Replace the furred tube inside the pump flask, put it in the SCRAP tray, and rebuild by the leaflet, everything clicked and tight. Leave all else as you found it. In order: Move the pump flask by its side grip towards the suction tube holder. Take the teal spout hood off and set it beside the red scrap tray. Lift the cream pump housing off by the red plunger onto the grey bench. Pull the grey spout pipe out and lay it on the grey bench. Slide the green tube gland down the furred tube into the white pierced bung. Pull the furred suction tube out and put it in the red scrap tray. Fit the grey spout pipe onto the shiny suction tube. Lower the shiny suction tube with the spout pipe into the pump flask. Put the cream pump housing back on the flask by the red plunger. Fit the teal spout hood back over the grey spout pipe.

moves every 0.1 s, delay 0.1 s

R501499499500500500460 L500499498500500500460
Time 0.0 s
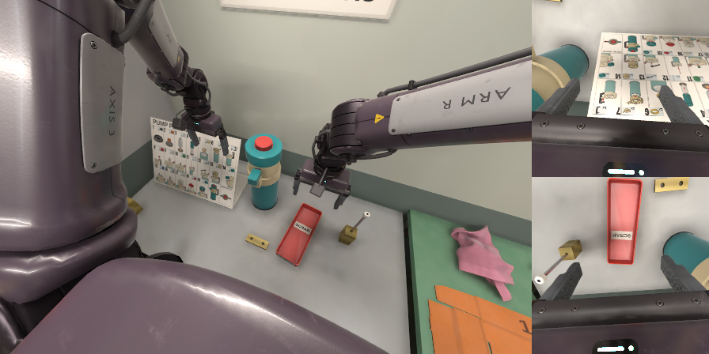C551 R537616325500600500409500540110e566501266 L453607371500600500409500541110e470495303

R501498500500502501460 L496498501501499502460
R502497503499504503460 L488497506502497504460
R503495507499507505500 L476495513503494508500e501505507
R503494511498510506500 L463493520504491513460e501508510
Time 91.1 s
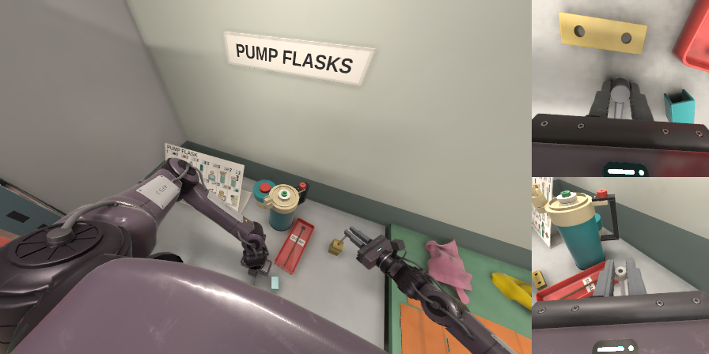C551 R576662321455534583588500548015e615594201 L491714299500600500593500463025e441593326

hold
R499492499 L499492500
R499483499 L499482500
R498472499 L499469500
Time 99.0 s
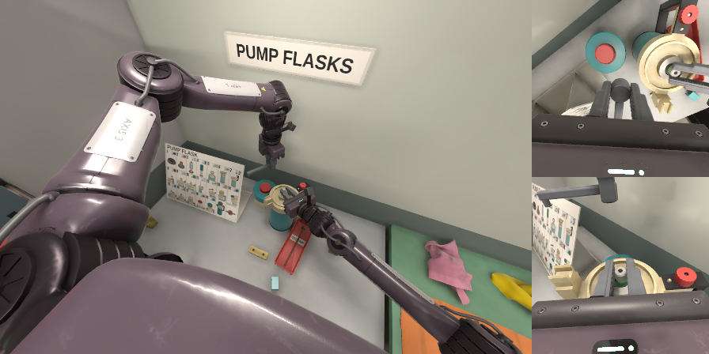C551 R519650359455533583588499548015e594613241 L505636378500600501548501412025e449540335

hold
R499504497
R499509496
R500510496
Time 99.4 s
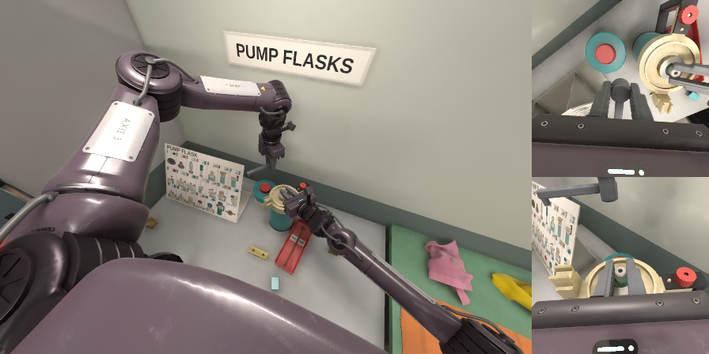C551 R518650359455534583588499548015e594613240 L505636378500600501548501412025e449540335

R501509497
R500505499
R500501500
R500500499
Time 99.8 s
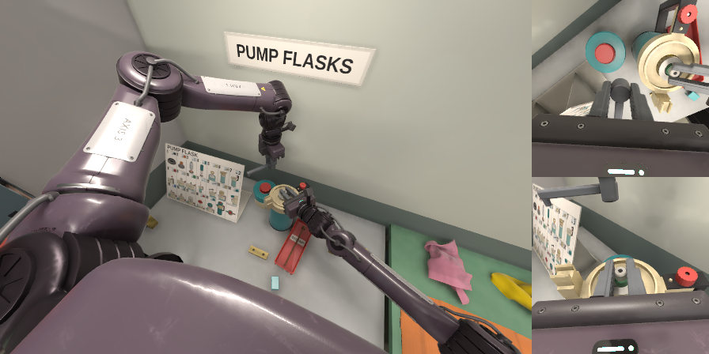C551 R518650359455532583588499548015e594613241 L505636378500600501548501412025e449540336

hold
hold
R500500498500500500521
hold
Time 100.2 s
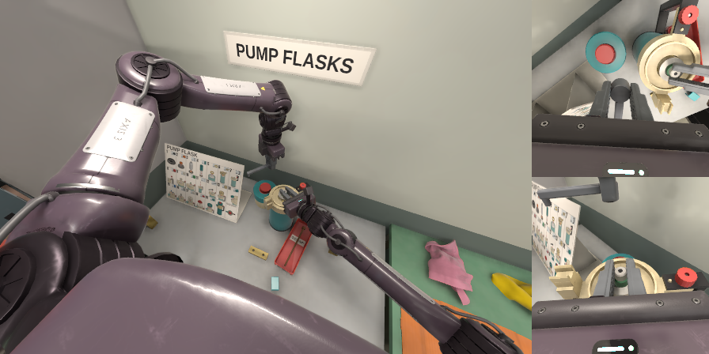C551 R518650359455534583588499548015e594613240 L505636378500600501548501412025e449540335

hold
hold
hold
hold
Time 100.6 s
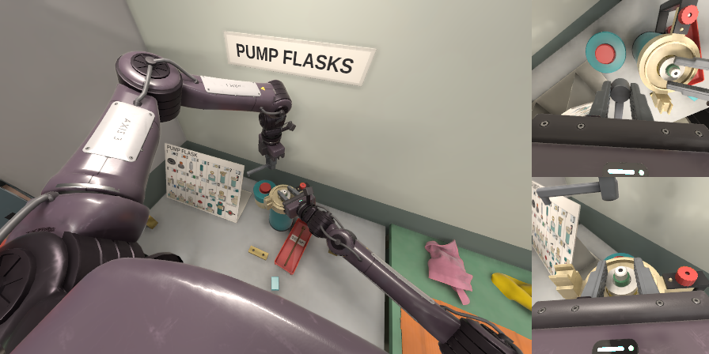C551 R518651359455534583588499548036e594613240 L505636378500600501548501412025e449540335

hold
hold
R503494493502500501500 L504500492
R507490486505500503530 L509500485
R513491475509500505500 L514501477
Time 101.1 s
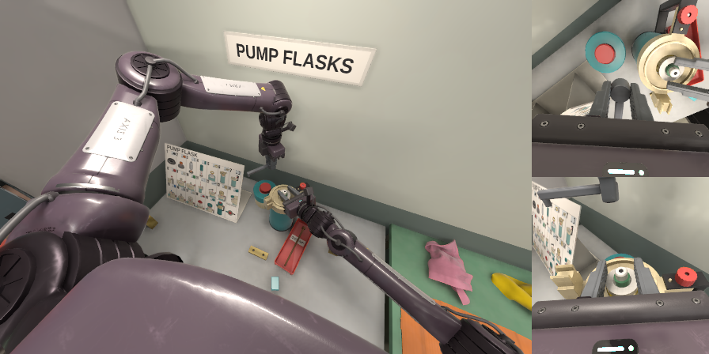C551 R519650358455533583588499548036e595613239 L506636377500600501548501412025e449540335

R519493465513500507500 L518501471499501500500
R522496460515500508500 L519501469
R522498462515499508500 L518502470
R516499471511499506500 L516505474
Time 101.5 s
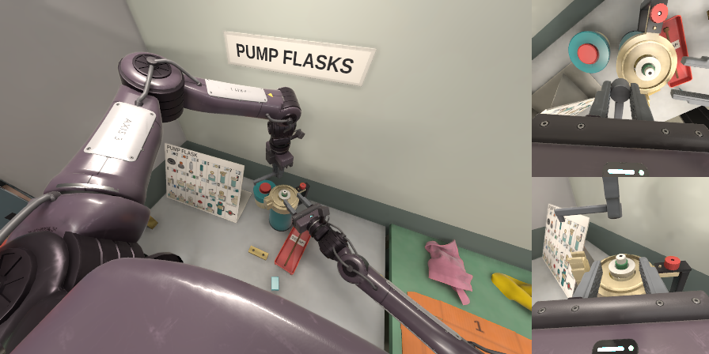C551 R526647345453514587588499547058e600613225 L513637366500600500547500412025e450540335

R510500481507500504500 L514509478
R504499491504500502500 L509512486
R501500497 L503513493
L500508498
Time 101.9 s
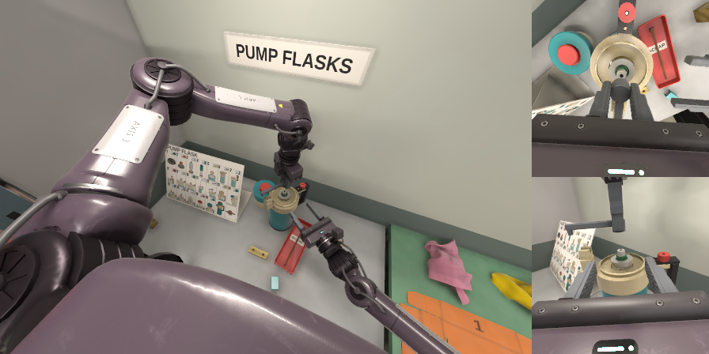C551 R531647336452501588588499548066e602612218 L519641357500600500547500412025e454542336

L499502499
hold
hold
hold
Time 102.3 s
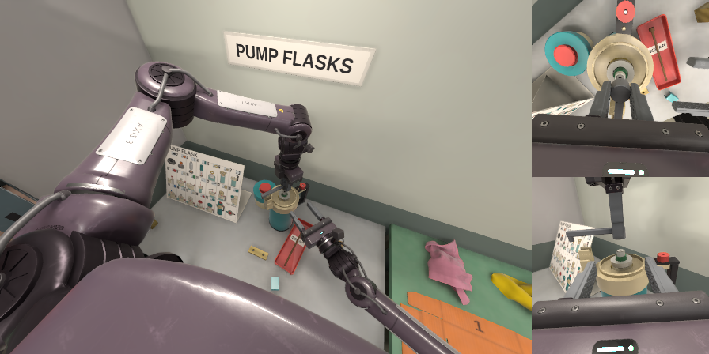C551 R531647336452500588588499548066e602612217 L519643356500600500547500412025e454544336

hold
hold
R499500500 L499499500
hold
hold
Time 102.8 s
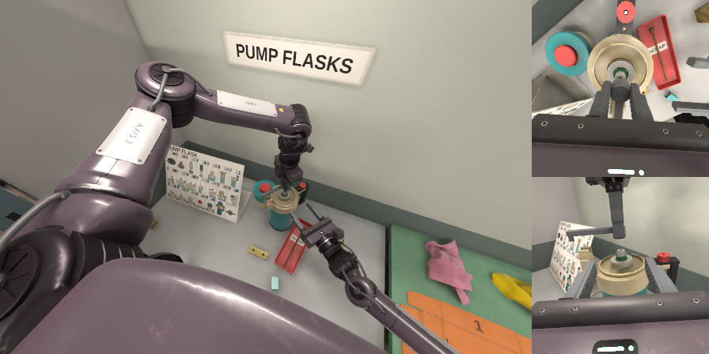C551 R531647336452500588588499548066e602612218 L519643357500600500547500412025e454544336

hold
L499505498
L500511498
L500513499
L500511499501501499500
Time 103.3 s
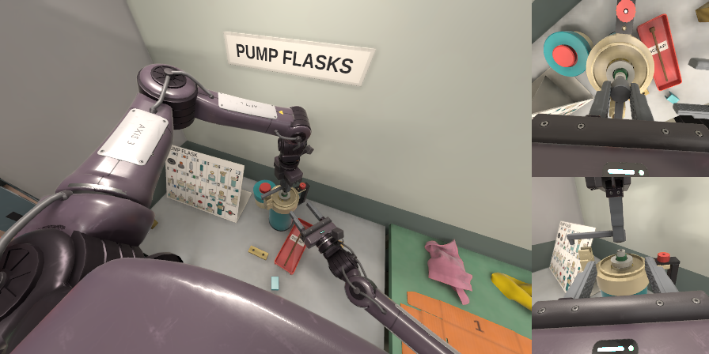C551 R531647336452500588588499548066e602612218 L519645357500600500547500412025e455545336

L500509498
L499507499500500500500
L499507499
L499507499
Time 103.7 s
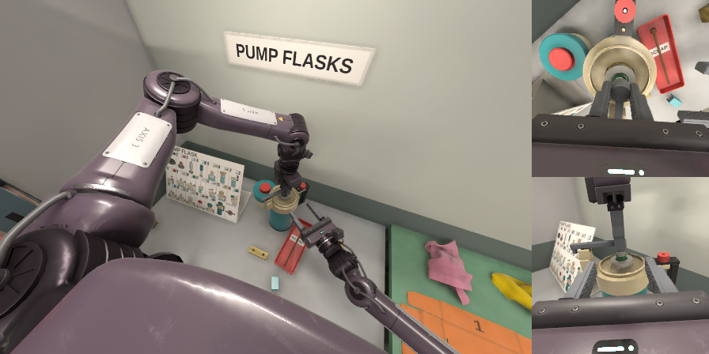C551 R531647336452500588588499548066e602612218 L519650357500600500547500412025e455547336

L499508499
L498510498
L498511498
L498512498
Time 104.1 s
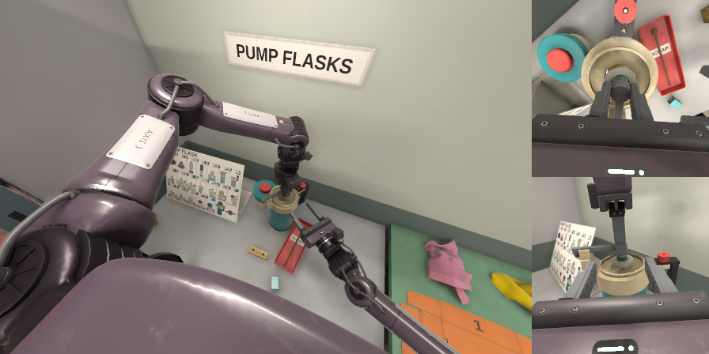C551 R531647336452500588588499548066e602612218 L520652357501600501547500412025e456549337

L498511499
hold
hold
L498507498
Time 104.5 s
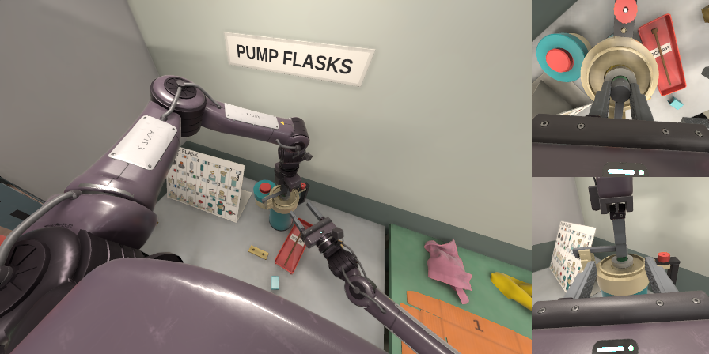C550 R531647337452500588588499548066e602612219 L520653358500600500547500412025e457549338

L498504499
L498501499
L497499499
L498498498
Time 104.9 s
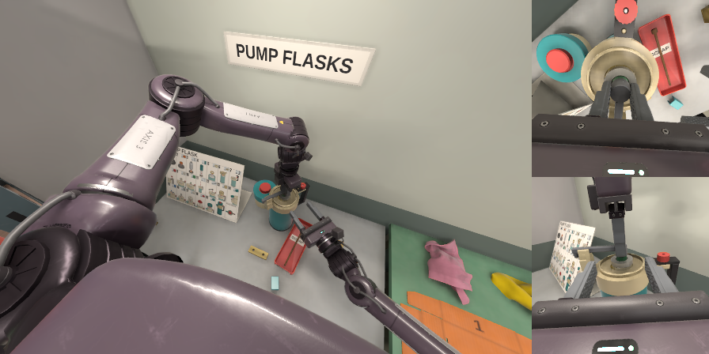C551 R531647337452500588588499548066e602612218 L520652357500600500547500412025e456549337

hold
hold
hold
L499504499
L499509499
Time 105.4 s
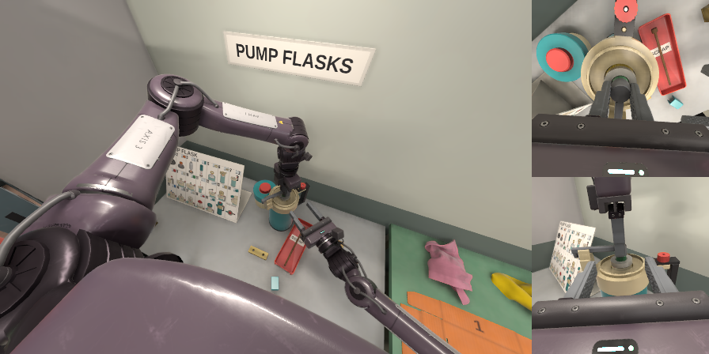C551 R531647336452500588588499548066e602612218 L519652357500600500547500412025e456549336

L498510498
L498509498
L498505499
L498501499
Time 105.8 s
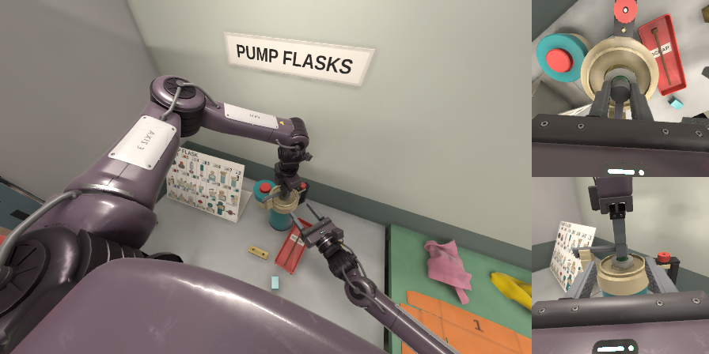C550 R531647337452500588588499548066e602612219 L520653357500600501547500412025e457549337

L498500499
hold
L498500498
hold
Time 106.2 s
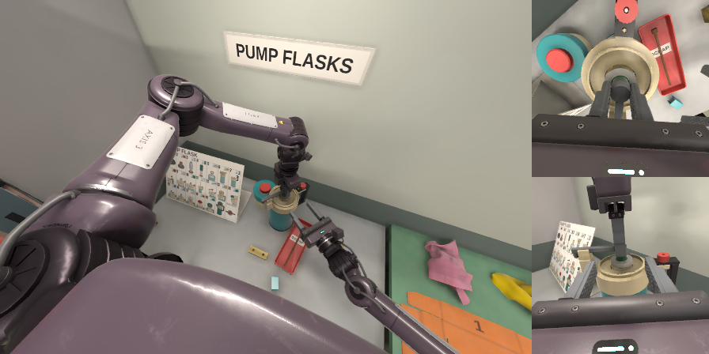C551 R531647336452500588588499548066e602612218 L519652357500600500547500412025e456549336

hold
hold
L499500499500500500519
hold
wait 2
